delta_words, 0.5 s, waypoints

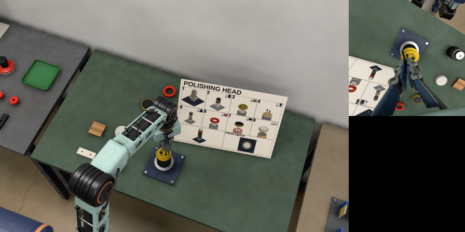R -30 1394 632, 0 100 0, -93 0 -36, 3. Base. Camera 1614, 0 88 48, 100 0 0

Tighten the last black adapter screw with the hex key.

R left 5 down 2 cw 54 close 3
